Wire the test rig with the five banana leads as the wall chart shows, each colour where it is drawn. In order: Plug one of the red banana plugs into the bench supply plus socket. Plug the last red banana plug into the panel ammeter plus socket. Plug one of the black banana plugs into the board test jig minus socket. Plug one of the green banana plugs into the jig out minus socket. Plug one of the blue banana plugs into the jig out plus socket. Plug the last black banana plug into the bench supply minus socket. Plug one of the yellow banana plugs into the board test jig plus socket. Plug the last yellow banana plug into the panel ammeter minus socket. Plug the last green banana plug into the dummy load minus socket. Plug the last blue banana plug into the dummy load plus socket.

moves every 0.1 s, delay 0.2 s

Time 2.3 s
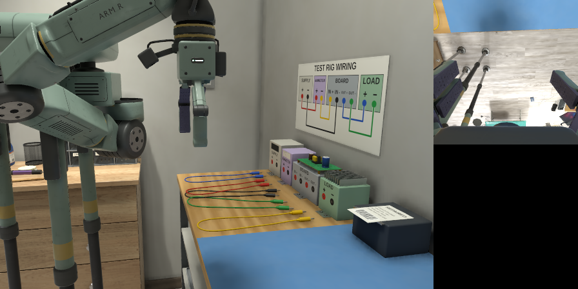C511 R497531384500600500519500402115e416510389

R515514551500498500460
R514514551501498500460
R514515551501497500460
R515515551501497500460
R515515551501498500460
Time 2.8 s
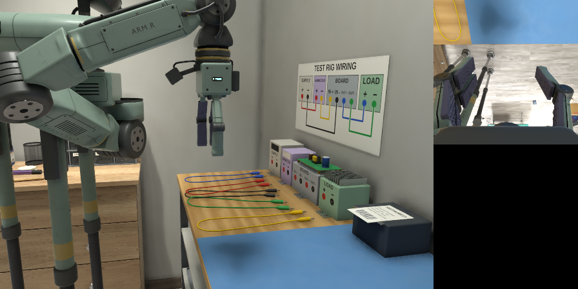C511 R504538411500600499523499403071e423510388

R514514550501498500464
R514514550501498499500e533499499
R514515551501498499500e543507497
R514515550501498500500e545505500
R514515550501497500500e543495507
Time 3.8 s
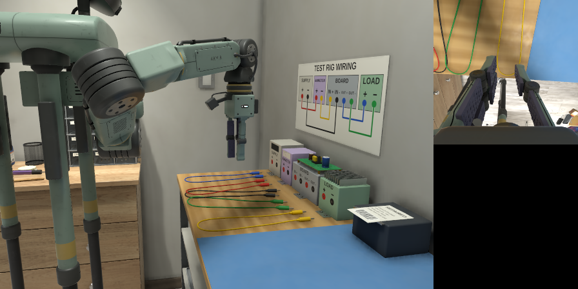C511 R518554466499600499531499405026e466508394

R515515551501497499500e551507526
R515515551e552513529
R514514550501498500500e549512533
R514514549501498500500e541505536
R514515550500497499500e536499539
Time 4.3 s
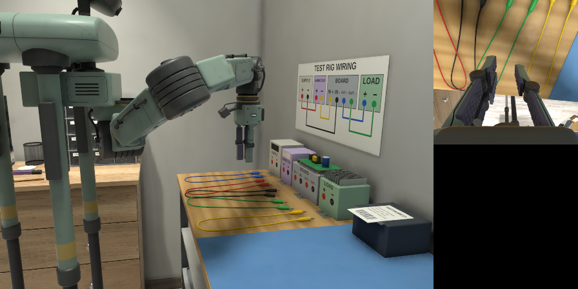C511 R525561490500600500534500406026e494512409

R515515551500497499500e533499542
R515514550e530501543
R515514549501498499500e527504543
R514514549501498499500e524506543
R515514549501498499500e522507545
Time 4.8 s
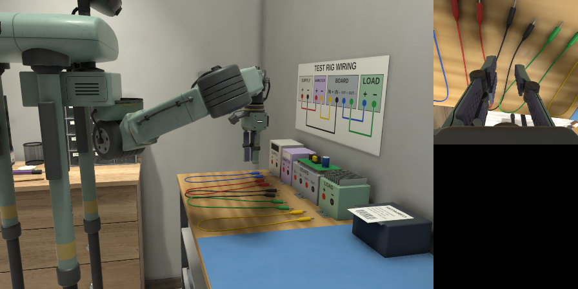C511 R532569518499600499538499407026e511513433

R515514550501498500500e520509547
R514513546501498500500e515508544
R509509529501498499500e508506527
hold
hold
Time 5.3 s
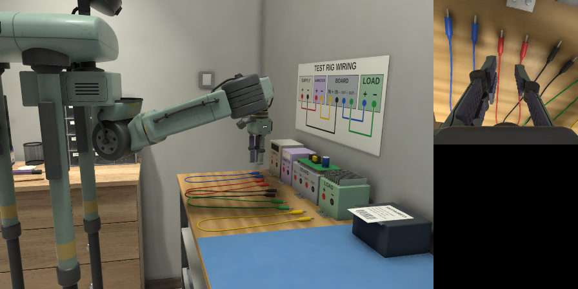C511 R538577544499600499542500409026e520517456

hold
hold
hold
R500515498500506500500
R499530496500511500500
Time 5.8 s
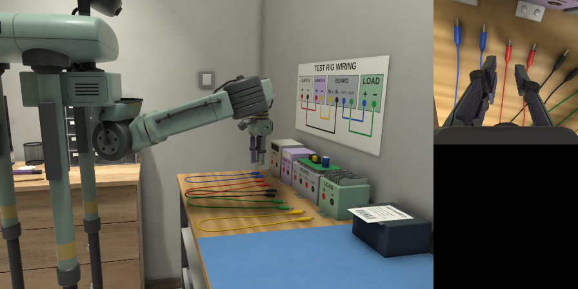C511 R539577544500600500541500409026e520517455

R499536496500509500500
R500529498e503511499
R500522500e502507500
R500515501500500500474
R500508500
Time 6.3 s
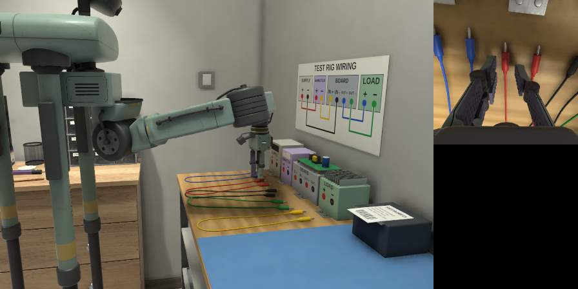C511 R539593543500600500532500405026e522523454

R500504500
hold
hold
hold
hold
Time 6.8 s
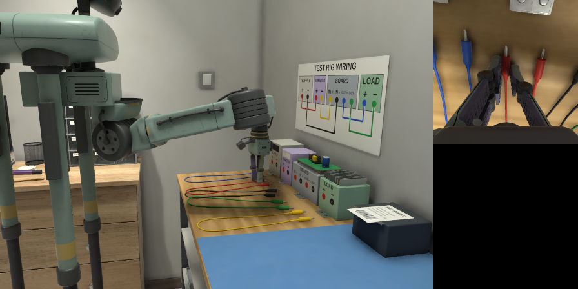C511 R539595543500600500531500405011e522524454

hold
R501486508
R502473518500501500500
R504477532500503500500e502490532
R505487545500504500500e503496544
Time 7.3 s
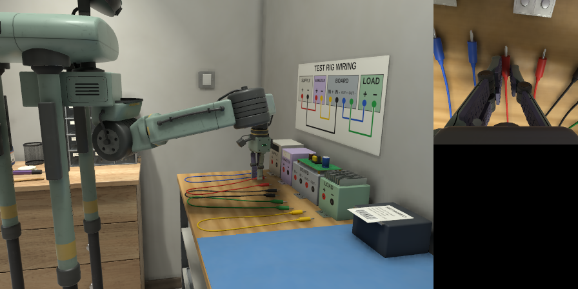C511 R539587548500600500530500405011e522522458

R506493550500505500500e502500550
R507495549500505500500e500504550
R511497542501504499500e498504543
R515501531
R512501517501501499500
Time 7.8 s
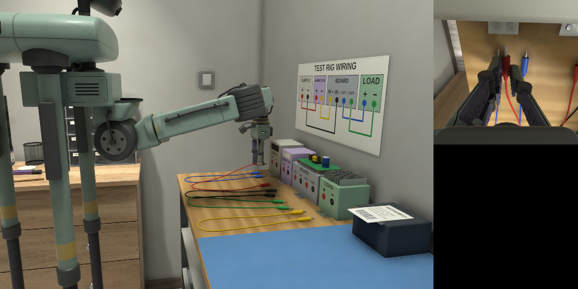C511 R542584571499600499523500403011e522522483

R507501506
hold
R501500499
hold
hold
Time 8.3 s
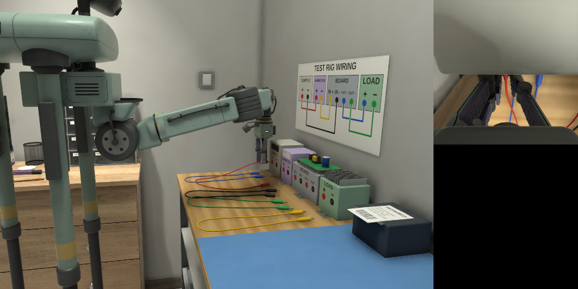C511 R546585575500600500522500403011e522524488

hold
R502500500
R504500501
R505500501
R505500501
R505500501
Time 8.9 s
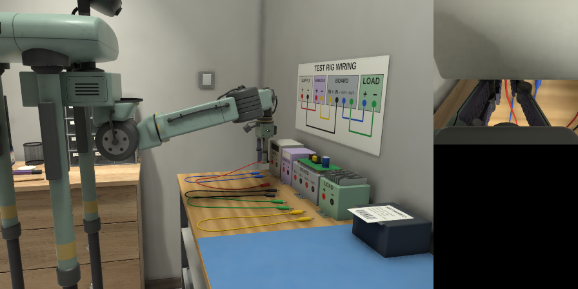C511 R547585575500600500522500403011e522524488

R505500501
R506500501
R507500501
R507500501
R508500502
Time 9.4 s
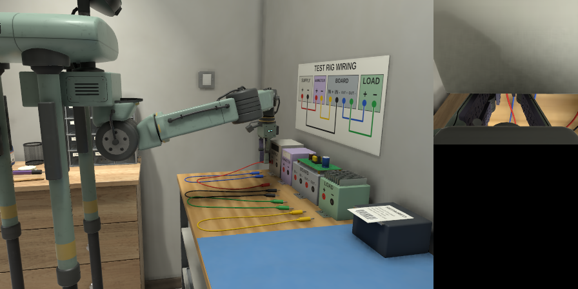C511 R549585576499600500523500403011e521525490

R509500502
R510500502
hold
R507500501
hold
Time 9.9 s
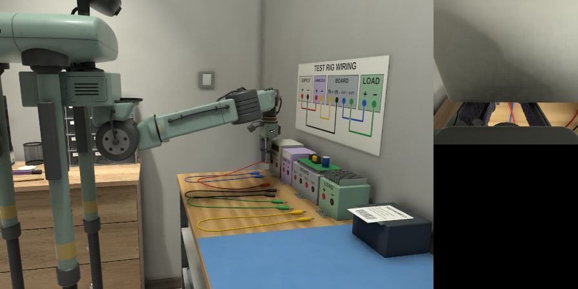C511 R550585576499600500523500403011e521526491

hold
R503500500
R500500500500501499515
hold
hold
hold
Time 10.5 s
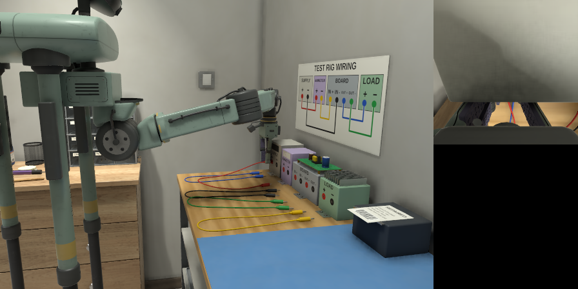C511 R550585576500600500522500402017e522526491

hold
hold
hold
hold
R494485495500499500500e498487493
R488472487500498500500
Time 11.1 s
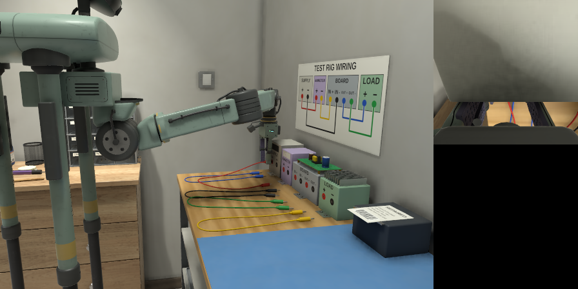C511 R550584576500600500522500402026e521525490

R488478471500494500500
R492492458500490500500
R494499450500489500500e502495448
R494500450500489501500e498495450
R493501449499489501500e496498451
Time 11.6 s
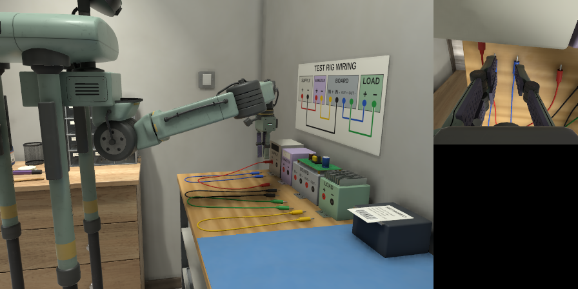C511 R545576557501600501536500407026e522519472

R494502448499489501500e493499450
R494501450500489501500e491501452
R494501453499489501500e489502456
R496501470499493501500
R499501489
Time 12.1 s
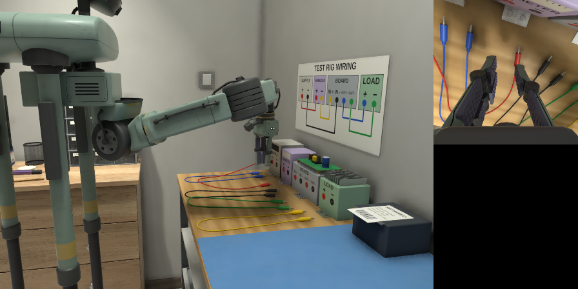C511 R542577531500600500553500415026e518518445

hold
hold
R499515501500507500500
R499529501500513500500
R499535500500510500500e503511499
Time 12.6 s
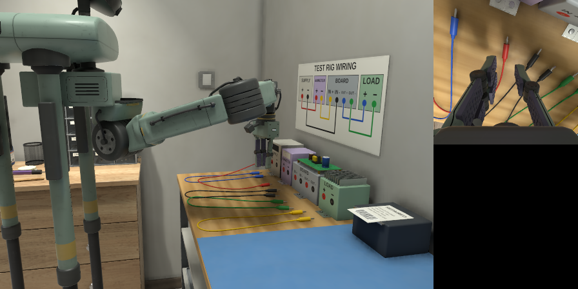C511 R542579530500600500551500414026e518519443

R500531500
R500523500
R500515500500500500474
R500508500
R500504500
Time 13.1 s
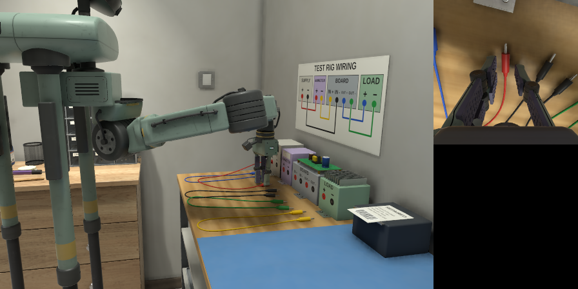C511 R542594530500600500543500410025e519525443

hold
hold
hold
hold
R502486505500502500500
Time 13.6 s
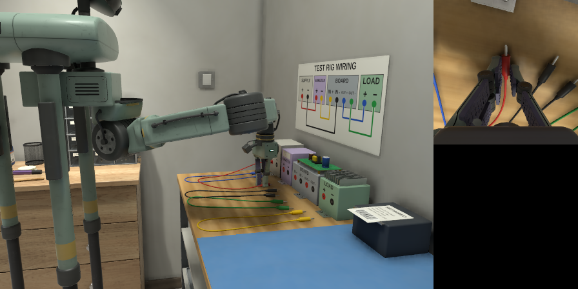C511 R542595530500600500543500410011e520526443

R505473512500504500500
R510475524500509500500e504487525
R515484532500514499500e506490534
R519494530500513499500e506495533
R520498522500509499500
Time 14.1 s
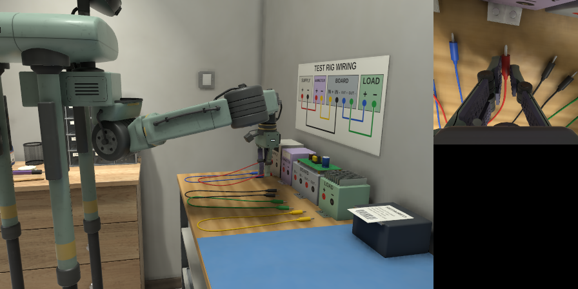C511 R546585540500600500530500405012e521521453

R515500512
R507501504
hold
hold
hold
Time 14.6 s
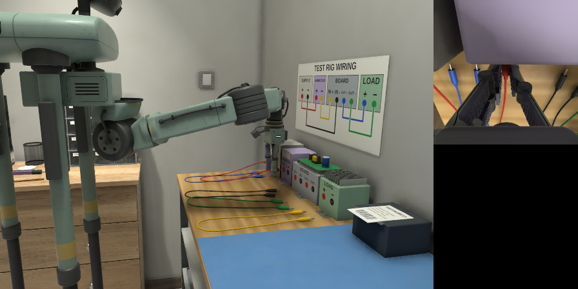C511 R552585546500600500523500403011e522522461

R501500500500501500500
R503499500
R504500501
R505500501
R505500501
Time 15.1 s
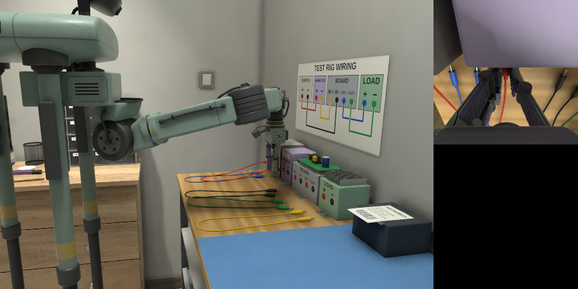C511 R553585546500600500522500402011e523522461

R505500501
R506500501
R507500501
R507500501
R507500501
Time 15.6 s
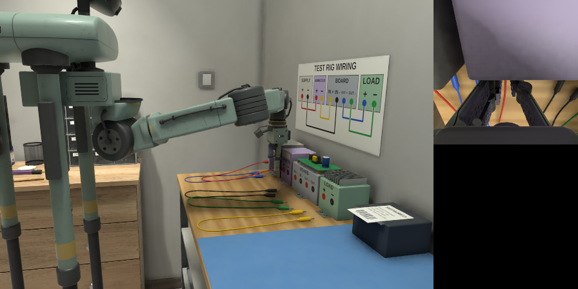C511 R555585547499600499522500402011e523523462

R509500502501500499500
R510500502
R510500502
hold
hold
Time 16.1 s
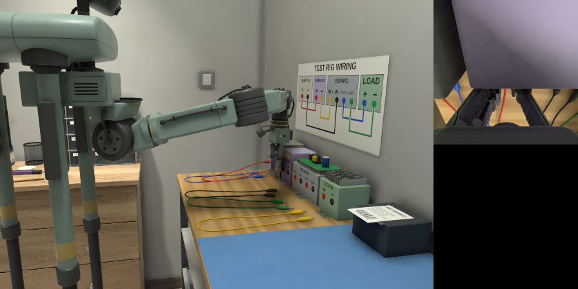C511 R557585547498600500522500403011e523524464

R503500500
R500500500501500498515
hold
hold
hold
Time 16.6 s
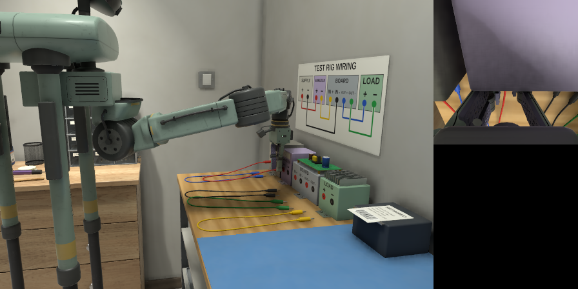C511 R557585547500600500522500403022e523524463

hold
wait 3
R499500500
hold
hold
hold
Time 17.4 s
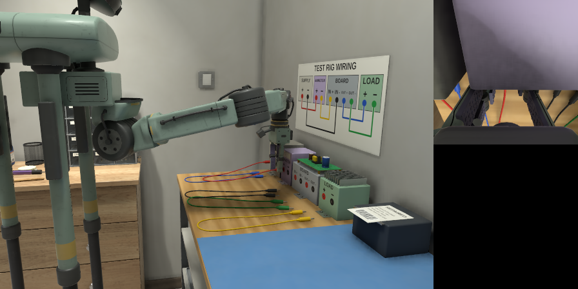C511 R557585547500600500522500403026e523523463

R494486496e497490496
R488473489500502500500e493481487
R485477475500506500500e491483474
R485491461500509500500e489490461
R487499455500510501500e487493456
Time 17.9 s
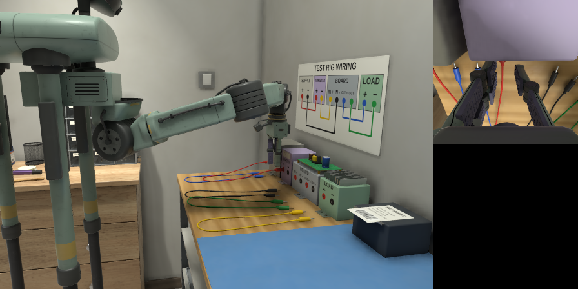C511 R552577539501600501517500401026e521518456

R487501453500511501500e484493456
R487501454499511501500e483498457
R487501453499511501500e484511456
R487501453500511501500e482513456
R488501457500510500500
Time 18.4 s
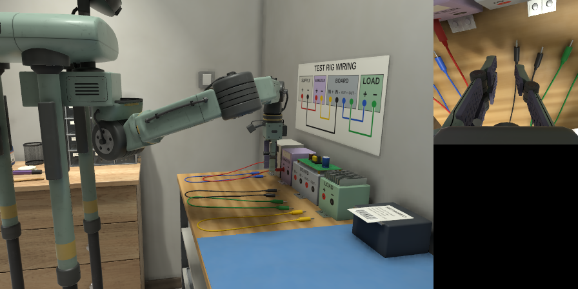C511 R545577517500600500499500400026e513517432

R492500473499506500500
R497500490499502501500
hold
hold
R500516501500501500500
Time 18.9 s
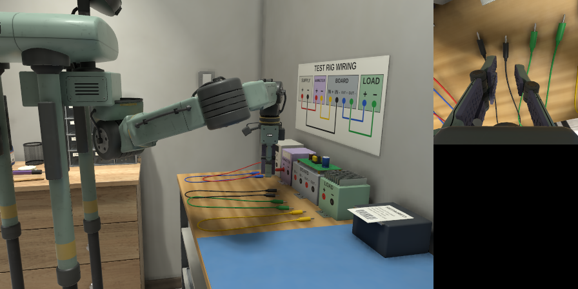C511 R542577505500600500489500401026e507519421

R500531501
R500535500
R500530500e503511500
R500521500
R500514500500500500474
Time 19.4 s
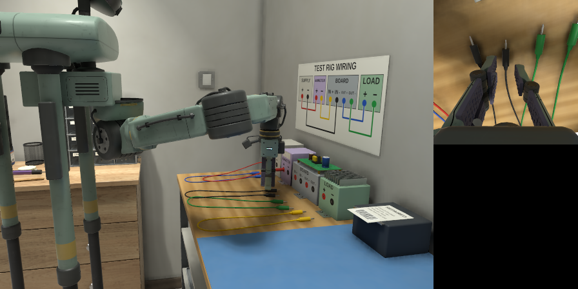C511 R542591505500600500488500401026e509525421

R500508500
R500504500
R500501500
hold
hold
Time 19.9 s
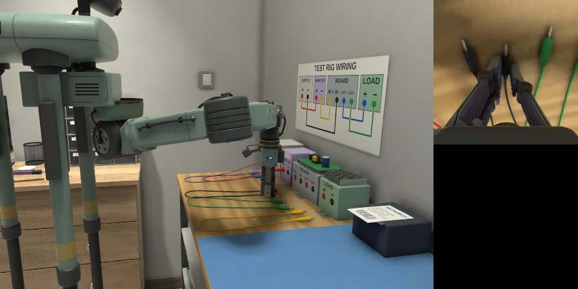C511 R542595505500600500488500401011e509527421

R504487502500499500500
R509475503500496500500
R514476505500490500500
R517487506500486500500
R521492508500483500500e508499513
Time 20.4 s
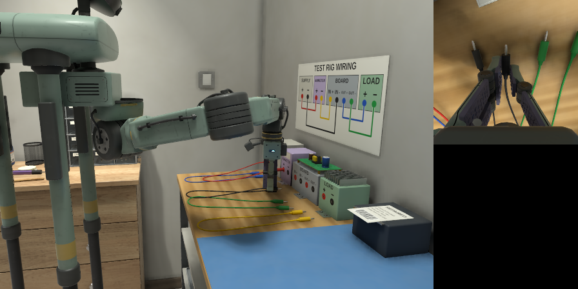C511 R546587506500600500495500400011e510525423

R524494508500483499500
R525497507500487499500
R524501506500492499500
R516502504500496499500
R506500503
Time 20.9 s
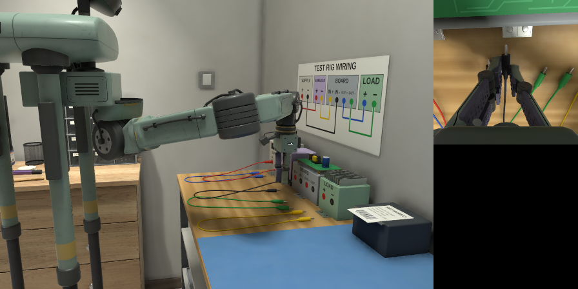C511 R559585510500600500521500402011e515526431

R501499501
R500500500500500500500
hold
hold
hold
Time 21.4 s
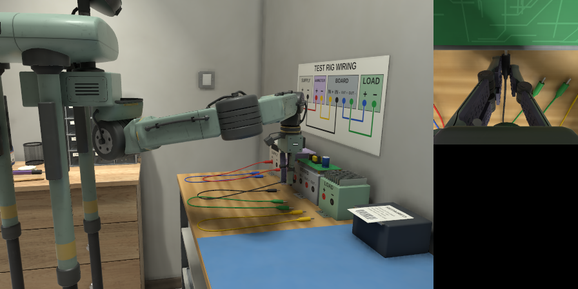C511 R560585511500600500522500402011e515527432

R502499500
R505499501
R505500501
R505500501
R505500501
R505500501
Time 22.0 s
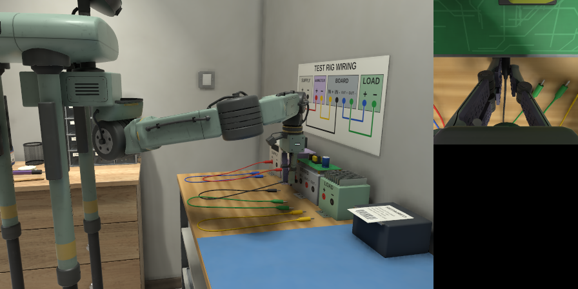C511 R562585511500600500522500402011e516527433

R506500501
R506500501
R506500501
R507500501e501496504
R508500502
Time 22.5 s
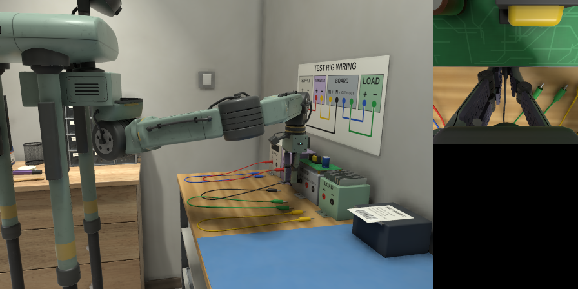C511 R564585512499600500522500402011e517527435

R508500502
hold
hold
R503500500
R500500500501500498515
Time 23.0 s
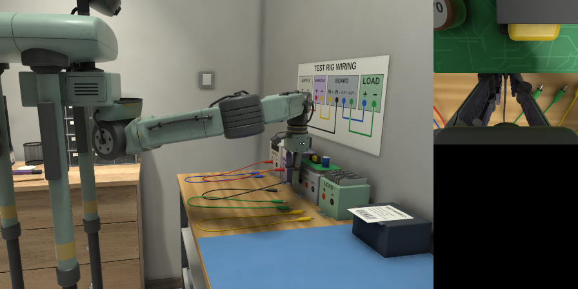C511 R565585512498600499522500402011e517527436

hold
R499500500
hold
hold
hold
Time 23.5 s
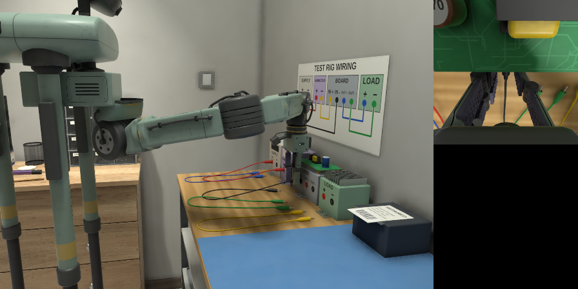C511 R564585512500600500522500403026e517527435

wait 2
R492485495500501500500
R483472488500504500500
R474477476500510500500e482484474
R470492465500515501500e475488464
R468500459500518501500
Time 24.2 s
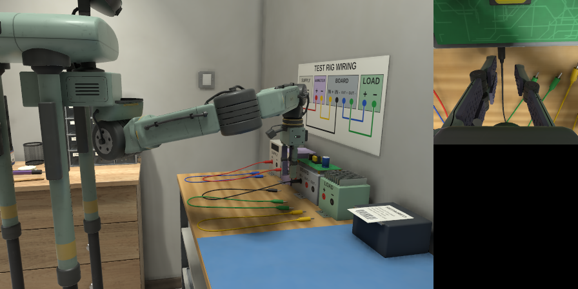C511 R558577506501600500515500401026e512522428

R469501461500517501500
R480501476500511501500
R492501490
hold
hold
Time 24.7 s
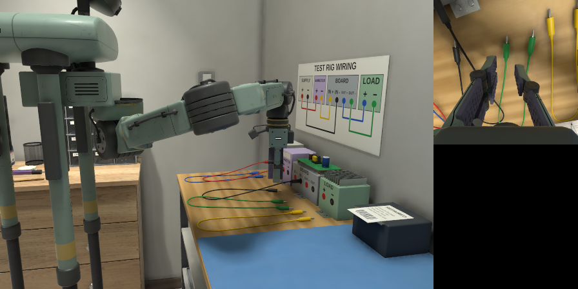C511 R546577491500600501492501400026e500520412

R501516500499502500500
R501531501499504500500e504511500
R501536501e504513499
R500530500e503512499
R500522500
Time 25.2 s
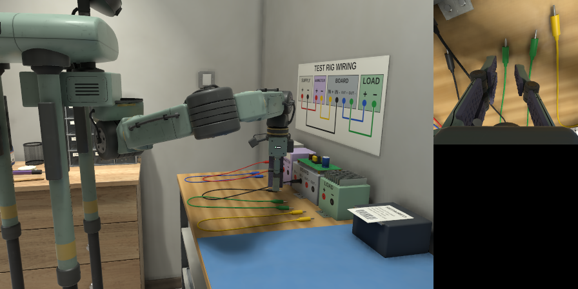C511 R546587491500600499489499401026e502524413

R500515500501500500474
R500509500
R500504500500500500500
R500501500
hold
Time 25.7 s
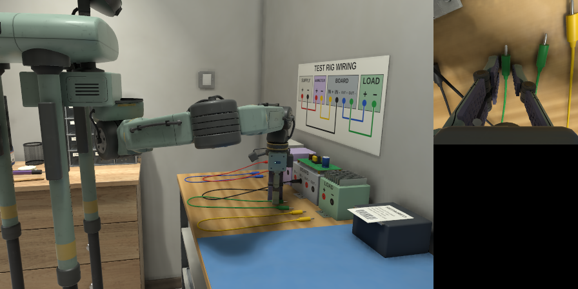C511 R546595491500600500489500401011e503528412

hold
R500483500
R500466500
R504460499e497480504
R508464499500498500500e498481505
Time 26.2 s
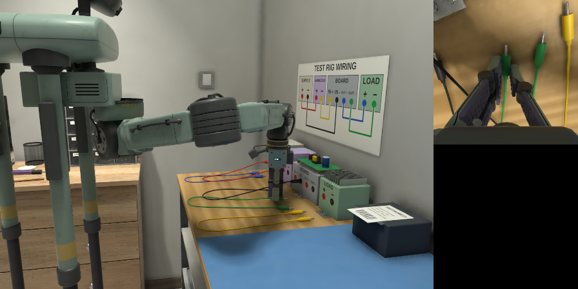C511 R547585491500600500489500401011e502525412

R513476499500492500500
R517487498500486500500
R520496497500483500500
R522501497500484500500
R522507497500486500500
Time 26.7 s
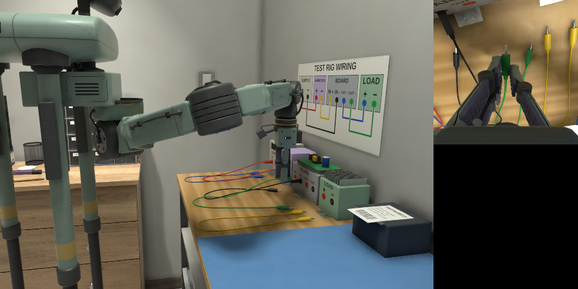C511 R554576490500600500506500400011e503522415

R520512498499490499500
R516518501499494499500e507508506
R512521502e506508505
R507515501e503506502
R504505500
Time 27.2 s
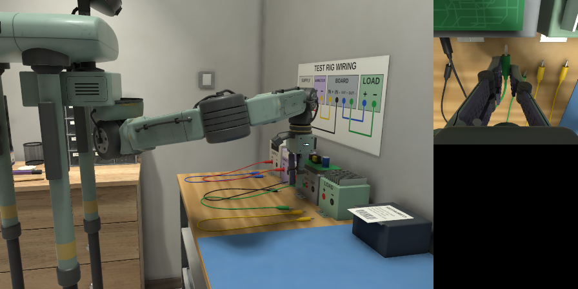C511 R564584490500600499523499403011e508527419

hold
hold
hold
R500500500
R501500501
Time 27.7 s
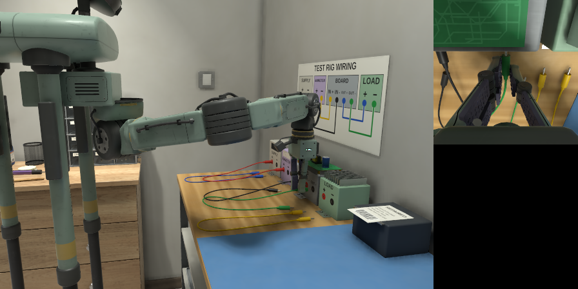C511 R565585490500600499522499403011e508527420

R504500501501500500500
R505500501
R505500501
R505500502
R505500502
